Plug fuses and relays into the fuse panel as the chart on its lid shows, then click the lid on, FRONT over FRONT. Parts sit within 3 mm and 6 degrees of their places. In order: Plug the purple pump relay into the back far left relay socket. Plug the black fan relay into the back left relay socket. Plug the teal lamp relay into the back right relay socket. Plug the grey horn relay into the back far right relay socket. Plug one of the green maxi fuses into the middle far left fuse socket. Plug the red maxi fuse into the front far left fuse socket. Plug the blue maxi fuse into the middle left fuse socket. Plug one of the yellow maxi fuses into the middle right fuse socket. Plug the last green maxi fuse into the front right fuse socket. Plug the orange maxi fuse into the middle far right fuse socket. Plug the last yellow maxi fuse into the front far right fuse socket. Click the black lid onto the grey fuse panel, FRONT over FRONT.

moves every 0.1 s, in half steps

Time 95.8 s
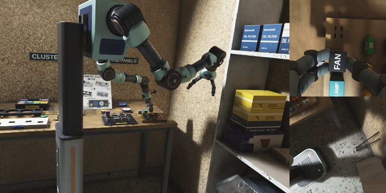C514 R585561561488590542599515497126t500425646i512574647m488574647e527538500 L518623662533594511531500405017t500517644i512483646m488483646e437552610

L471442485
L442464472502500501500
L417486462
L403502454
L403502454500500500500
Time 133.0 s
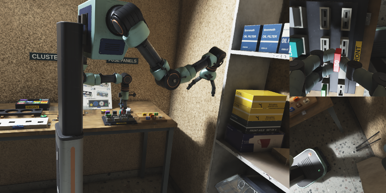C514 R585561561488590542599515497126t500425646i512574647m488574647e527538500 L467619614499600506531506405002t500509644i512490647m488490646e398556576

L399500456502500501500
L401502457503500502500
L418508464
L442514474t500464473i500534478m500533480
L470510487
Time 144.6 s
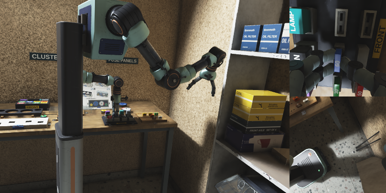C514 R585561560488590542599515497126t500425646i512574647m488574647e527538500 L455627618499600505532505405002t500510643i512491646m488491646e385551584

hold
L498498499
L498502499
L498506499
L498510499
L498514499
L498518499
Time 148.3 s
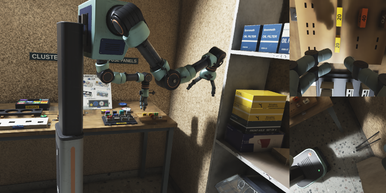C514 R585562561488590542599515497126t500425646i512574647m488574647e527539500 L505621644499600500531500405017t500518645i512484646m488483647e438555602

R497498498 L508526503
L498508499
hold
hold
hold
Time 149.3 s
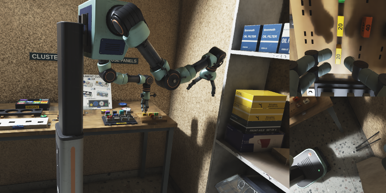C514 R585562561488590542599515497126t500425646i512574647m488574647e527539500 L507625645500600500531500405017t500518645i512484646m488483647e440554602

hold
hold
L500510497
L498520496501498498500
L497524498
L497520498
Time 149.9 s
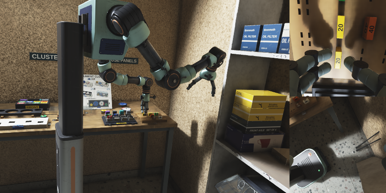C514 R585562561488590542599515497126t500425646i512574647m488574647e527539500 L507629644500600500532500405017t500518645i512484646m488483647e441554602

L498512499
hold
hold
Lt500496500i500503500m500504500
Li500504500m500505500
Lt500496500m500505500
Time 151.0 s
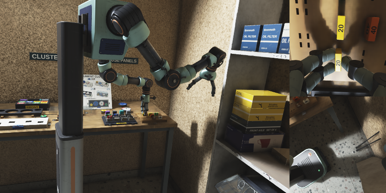C514 R585562561488590542599515497126t500425646i512574647m488574647e527539500 L507630644500600501532500405005t500512646i512490646m488490647e441554602

Lt500463474i500528484m500529483
Lt500461470i500530481m500532480
L498494499i500531481
L498474499
L495454497t500463472
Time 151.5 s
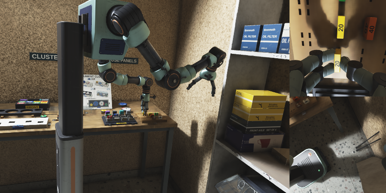C514 R585562561488590542599515497126t500425646i512574647m488574647e527539500 L507627644500600501532500405002t500509644i512490646m488491646e440554602

L478448487
L457456475502500501500
L433474460503500502500
L413490449506500502500
L404500445506500502500
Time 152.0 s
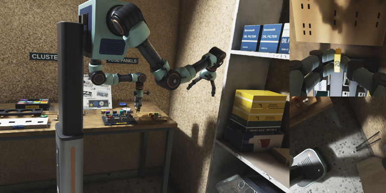C514 R585562561488590542599515497126t500425646i512574647m488574647e527539500 L491620635500600504532504405002t500509644i512490646m488491646e424558596

L406500446503500502500
L407500447503500502500
L410500447505500503500
L431506459
L450512470502500501500
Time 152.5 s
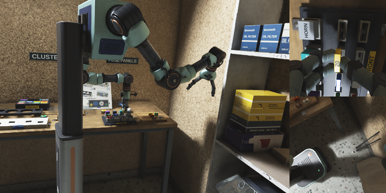C514 R585562561488590542599515497126t500425646i512574647m488574647e527538500 L470620623498600507532508405002t500509644i512490646m488491646e400557585

L474510484
hold
hold
hold
hold
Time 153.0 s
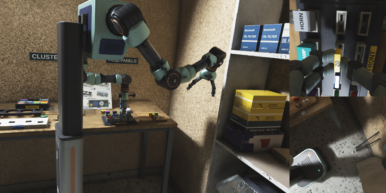C514 R585562561488590542599515497126t500425646i512574647m488574647e527538500 L468622622498600508532508405002t500509644i512490646m488491646e397556584

L500502497502502501500
L500506497502504501500
L501510498
L500510500
L498510499
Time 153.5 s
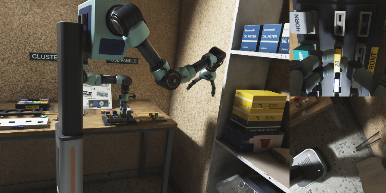C514 R585562561488590542599515497126t500425646i512574647m488574647e527539500 L468624622497600508530509405002t500509644i512490646m488491646e399556583

L498510499503500500500
L498510499
L498512499500500500500
L498514499t500464474
L498514499
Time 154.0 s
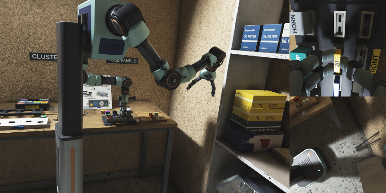C514 R585562560488590542599515497126t500425646i512574647m488574647e527538500 L468626622497600509530510405002t500509644i512490645m488491646e399557582

L498516499
L498520499
L498524499t500463472
L498528499
L499530502
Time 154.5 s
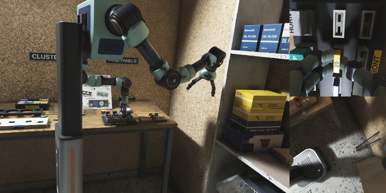C514 R585562560488590542599515497126t500425646i512574647m488574647e527538500 L468628622497600510530510405001t500508643i512490645m488490646e400557581

L497528500
L500500503500500500500
L499500502
hold
hold
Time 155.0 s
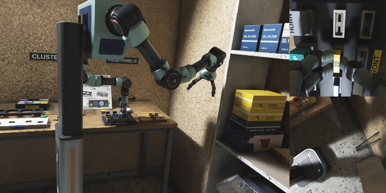C514 R585562561488590542599515497126t500425646i512574647m488574647e528538500 L468627622497600510530510405002t500509643i512489645m488490646e399557581

hold
hold
L499502502497500500500t500468478i500527485m500528484
L499504502t500485493i500512495m500513495
Lt500501500i500500501m500500501
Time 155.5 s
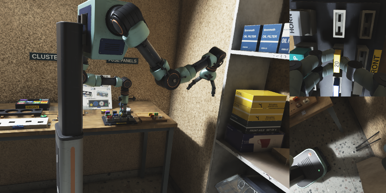C514 R585562560488590542599515497126t500425646i512574647m488574647e527538500 L468627622497600509530509405003t500509644i512489645m488490646e399557582

Lt500502500i500498500m500498500
L500502500t500502500i500497500m500497500
L498494499
L498472499
L502452501t500501499m500499500
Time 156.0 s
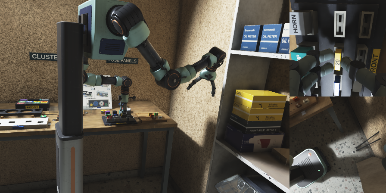C514 R585562561488590542599515497126t500425646i512574647m488574647e527538500 L468624622497600509530509405009t500512644i512486646m488487646e399557582

L528452512500500497500
L555464526501500496500t500503500i500499500m500497500
L580480539499500494500t500504502i500498501
L594492547497500493500
L599498547497500493500t500503501
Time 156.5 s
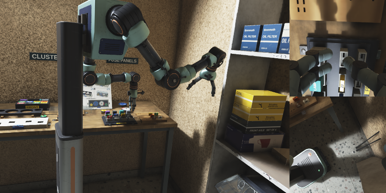C514 R585562561488590542599515497126t500425646i512574647m488574647e527538500 L487618631501600507530506405015t500516645i512484646m488484646e413559589

L596498545497498493500t500502501i500499500m500499500
L597498546499498492500i500499500
L596498545499500492500
L596496545499500492500
L596498545500500493500
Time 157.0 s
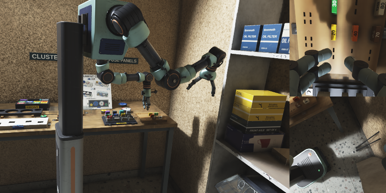C514 R585562561488590542599515497126t500425646i512574647m488574647e527539500 L513618644508600505531502405018t500518646i512484647m488483646e437556599

L593502545500500493500
L585508542497500493500
L560522530
L531534515500500497500
L508526503
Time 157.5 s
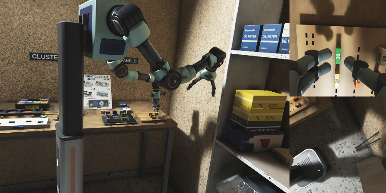C514 R585562561488590542599515497126t500425646i512574647m488574647e527539500 L530624652511599503531500405018t500518646i512483647m488483646e458546607

L498508499
hold
hold
hold
hold
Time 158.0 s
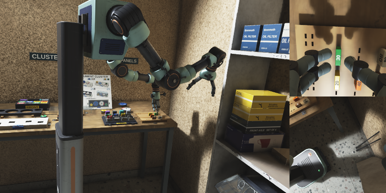C514 R585562561488590542599515497126t500425646i512574647m488574647e527539500 L530625652511599504531500405018t500518646i512483647m488483646e458546607

hold
L495496497
L495496497
hold
hold
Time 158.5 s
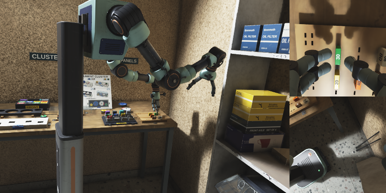C514 R585562561488590542599515497126t500425646i512574647m488574647e527539500 L529624652511599504531500405018t500518646i512483647m488483646e458546607

hold
L498508499501500498500
L497520498
L495526497
L497520498
L498512499
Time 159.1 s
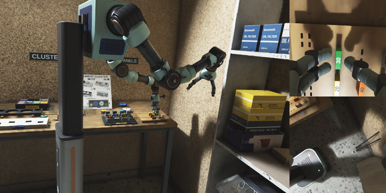C514 R585562561488590542599515497126t500425646i512574647m488574647e527539500 L529629652512599504531500405018t500518646i512483647m488483646e459545607

hold
hold
Lt500495500i500504500m500504500
Lt500494500i500505500m500505500
Lt500494500i500505500
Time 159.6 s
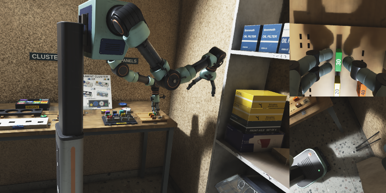C514 R585562561488590542599515497126t500425646i512574647m488574647e527539500 L529630652512599504531500405012t500515646i512486647m488486647e459545607

Lt500494500i500505500m500505500
Lt500494500i500505500m500505500
Lt500498500i500501500m500501500
Lt500483491i500513494m500512494
L497498498t500468479i500525486m500524487
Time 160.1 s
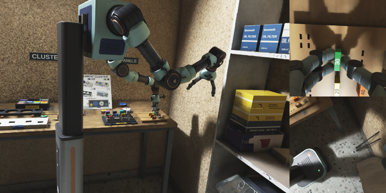C514 R585562561488590542599515497126t500425646i512574647m488574647e527539500 L529630652512599504531500405004t500511646i512489647m488489647e459545607

L497494498t500460468i500533479m500533480
L498472499t500462469
L495450497t500462470i500534479m500533480
L480444486
L459452471502500501500t500463471
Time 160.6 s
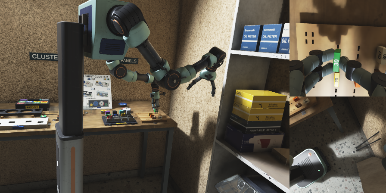C514 R585562561488590542599515497126t500425646i512574647m488574647e527539500 L528622651512599504531500405002t500508644i512490646m488489646e455548606

L433472456
L412490444503500502500
L404500438503500502500
L402502434503500502500
L405500436
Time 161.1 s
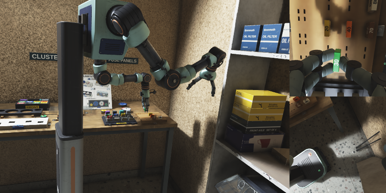C514 R585562561488590542599515497126t500425646i512574647m488574647e527539500 L507619637511599507531504405002t500508644i512490646m488489646e431558593

L405502436503500502500
L406502439504500501500
L405502436504500501500
L407500437503500502500
L409502439
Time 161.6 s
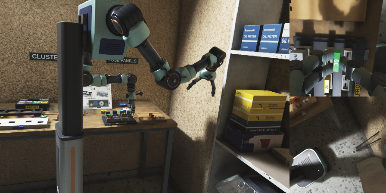C514 R585562561488590542599515497126t500425646i512574647m488574647e527539500 L482619621510599511531507405002t500508644i512490646m488489646e405558578

L427508454502500501500
L447514468
L473510483
hold
hold
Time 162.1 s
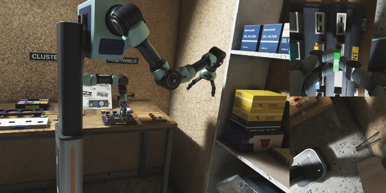C514 R585562561488590542599515497126t500425646i512574647m488574647e527538500 L470621613510599512531508405002t500508644i512490646m488489646e394555571

hold
hold
L500502497500496500500
L501506496500494500500
L500510497
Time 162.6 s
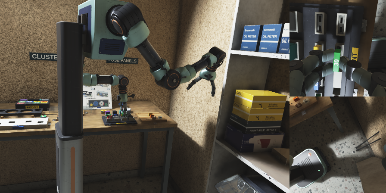C514 R585562561488590542599515497126t500425646i512574647m488574647e527539500 L471622613509599512533508406002t500508644i512490646m488489646e395555571

L498510499500498500500
L498510499
L498510499t500463472i500534478m500534479
L498510499
L498510499
